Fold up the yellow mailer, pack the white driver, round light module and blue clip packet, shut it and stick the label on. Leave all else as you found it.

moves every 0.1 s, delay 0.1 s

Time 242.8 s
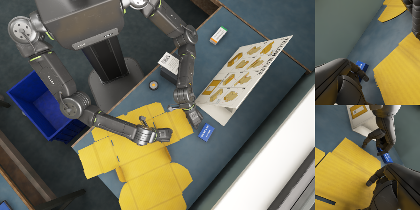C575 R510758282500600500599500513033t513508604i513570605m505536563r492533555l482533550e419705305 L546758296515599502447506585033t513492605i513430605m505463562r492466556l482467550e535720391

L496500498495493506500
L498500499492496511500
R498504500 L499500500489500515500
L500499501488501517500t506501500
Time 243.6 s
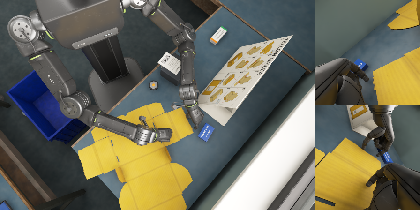C575 R510758282500600500599500513033t512507604i513569605m505536563r492533555l482533550e420704305 L544758296489598486438504579032t508491604i513430605m505463562r492466556l482467550e534721396

L499497498505503515500t511502501
Ri500504500 L498497496507505512500t512502500
Ri500505500 L497498496507508509500t512502500
L496498496505510507500t513502500
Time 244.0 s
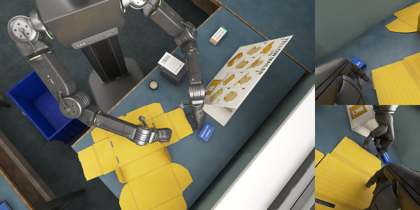C575 R510758282501600500599499513032t512507604i512568606m505536563r492533555l482533550e419705305 L544758295472595490441491580032t509491604i513430605m505463562r492466556l482467550e536719394

Rt501502500i500506500 L495499497504511505500
Ri500507500 L494499497503512504500t513501500
Ri500508500 L494499496503515503500
L493499496503518502500t513501500
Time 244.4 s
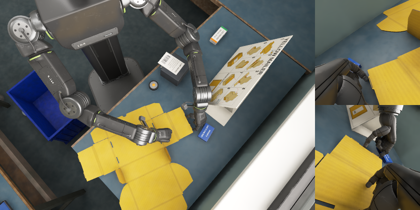C575 R510758281501600500599499513032t512507604i513567606m505536563r492533555l482533550e419705305 L544757295464593499452483586033t511492604i513430605m505463562r492466556l482467550e537717390

Ri500509499 L493498496502519499500
Rt501503500 L493497497500517496500
Ri500508499 L494497498498513493500t508500500
Ri500501500 L494495499496510492500
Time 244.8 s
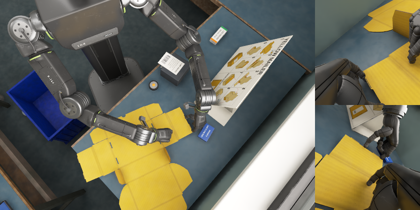C575 R510758281500600500599500513037t512506604i513574605m505536563r492533555l482533550e419704305 L542757294465593509471481594035t521493604i511429605m505463562r492466556l482467550e538715386

Rt501512500i501488501m500500498r500500499l501500499 L493494500494508491500t498500501
Rt502522498i502478499m500500497r500500498l501500498 L492494500492507491500t496500501i503501501
Rt502527496i503473496 L492491499493505492500t494499501
Rt501516497i502482497m500500497r500500497l501500498 L491488498t492497500i502504500
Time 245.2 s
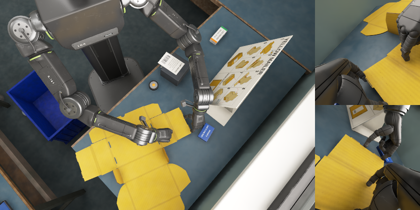C575 R510758282500600500599500513026t513514604i513568605m505537561r492533554l482533549e420704305 L541755294475597506479488597035t522494605i511429605m505463562r492466556l482467550e538715388

Rt499500500i500496499m500500497l501500498 L490485496498501496500t494486499i501514499m500500498r500500498l501500498
Rt498482503i497518503m500500503r500500502l500500502 L487484495500501497500t497473495i502527494m500500497
Rt498477503i497526503r500501503 L486485495500501496500t497503500i499496500m500500501r499500500l501500500
Rt498475502i497527501m500500502 L490489497m500500501r500500501l500500501e502496494
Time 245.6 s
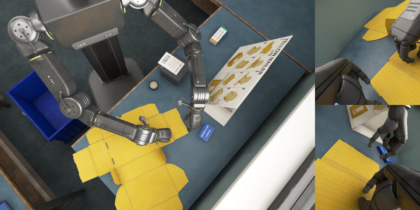C575 R510758282501600500599499513005t514527602i514553603m505536559r492533552l483533547e420705305 L538751292481598503480493598015t515481604i514443604m505463561r492466554l482467549e539715389

Rt499479500i498523499m500500501r500500501 L495495498500500498500
Rt500486499i499517498r500500501 Lm500500501
Rt500488499i501499500m500500501 Li500498500
Ri501490501
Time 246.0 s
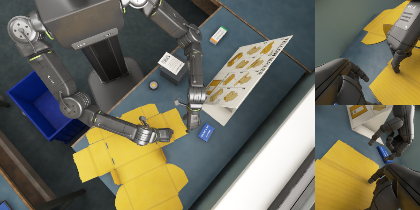C575 R510758282500600500599500513041t512506604i511582604m505536562r492534555l482533550e420704305 L536749292483599503481494598032t512492605i513430605m505463562r492466555l482467550e539714388

R498499500t500494500i501489501
Rt500498500i501490501
Rt500504501i501490501
Rt501508501i501493501
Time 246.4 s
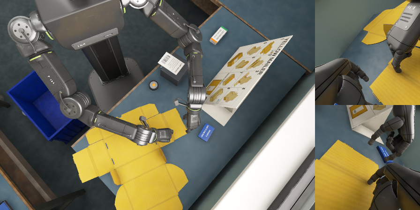C575 R510758281500600500599500513045t512498604i512574605m505536562r492534556l482533550e420704305 L536749291484599503481494598034t512493605i513430605m505463563r492466555l482467550e539714387

Rt500508501i500494501
Rt500506500
hold
Ri501496500
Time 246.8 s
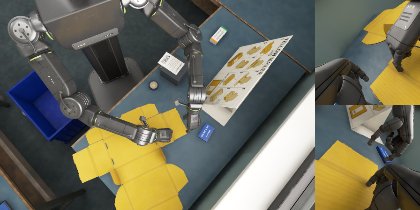C575 R511758281500600500599500513034t512507605i512570606m505536562r492534556l482533550e420704305 L536749292483599503481494598034t512493605i513430605m505463563r492466555l482467550e539714388

Ri501496499
R497502501i501497499 L500501501
R496504502 L502502502500500501500
R495505503i500499500 L500500502
R496505502500499501500i500499500 L495495499501500498500
Ri500499500 L492493498
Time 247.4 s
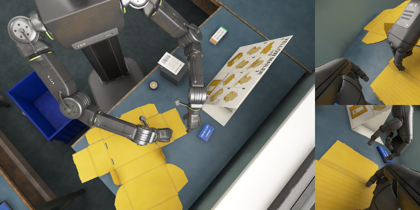C575 R510758282500600500599500513031t511509604i513569605m505536562r492534556l482533550e419705305 L537749292483598503481494598034t512493605i513430605m505463563r492466555l482467550e539714388

Rt502499501i501499500 L493495497501500497500
L502499501501500497500
Rt503498501i501499501 L513502506501501496500
Rt503497501 L522501511501501493500
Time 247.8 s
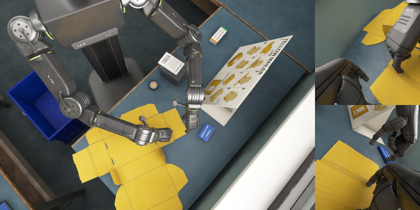C575 R510758282500600500599500514031t511510604i512570605m505536562r492534556l482533550e420704305 L535748291486599504480493598034t512493605i513430605m505463563r492466555l482467550e539714387

Rt503497500 L526499513501501491500
Rt503496500i501500500 L522497511501500492500
L513497506501500495500
hold
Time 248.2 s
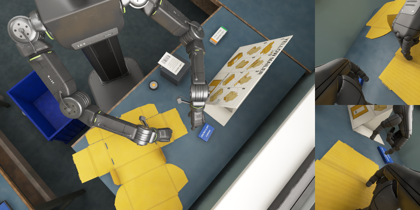C575 R510758282500600500599500514031t512509605i513569605m505536562r492534556l482533550e420704305 L543748295494600505481494598034t512493605i513430605m505463563r492466555l482467550e541712390

hold
Rt503496500i500501500
hold
R494504501 L498500500500499499500
R482499498500499500500 L495505501499493497500
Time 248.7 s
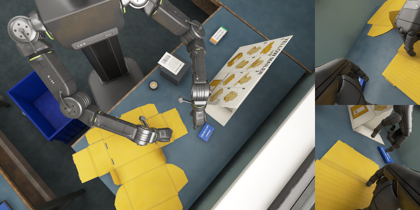C575 R510758282500600500599500514032t512509604i513570605m505536562r492534556l482533550e420704305 L545748295496600506481494598034t512493605i513430605m505463563r492466555l482467550e542711390

R472495496500497500500 L491510502498488496500
R474494495t501497500 L489513502497483494500
Rt499501500 L487513502496482494500
Rt498502500 L487514502496482493500
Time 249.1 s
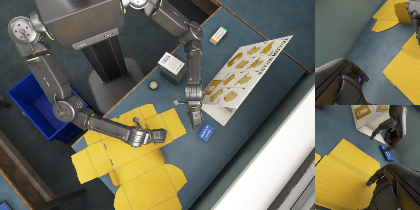C575 R503757280500600500599500516036t515505605i513571605m505536562r492534556l482533550e413706303 L543751296500600503467497594034t512493605i513430605m505463563r492466555l482467550e540714391

L488516502497483493500
R499501501 L489516501499488490500
R499504500t499501500 L490514499501491489500
R498506500 L491509498501491491500
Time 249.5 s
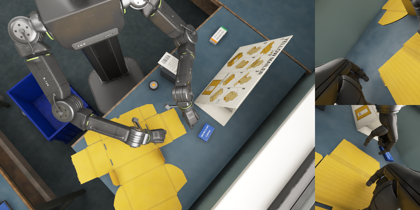C575 R503757280499600500599500516034t513507605i513571605m505536562r492534556l482533550e412706302 L540756296509600501451504587034t512493605i513430605m505463563r492466555l482467550e535719391

R499507501 L492504497500488494500
R499505501 L493501497499487497500
L494500497499489500500
L497500498496493506500
